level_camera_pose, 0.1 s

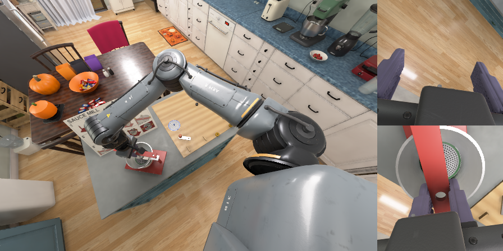R -279 645 173, -1 100 0, 17 0 99, 26. L -369 409 -291, 0 100 0, 45 0 89, 94. Base. Head -63 63. Camera 1740, 0 89 45, 100 0 0
R430661293499600500517500599026 L408602177500600500545500589094 B500500500 E500500

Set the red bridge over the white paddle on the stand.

R430662293499600500516500599000 E501500
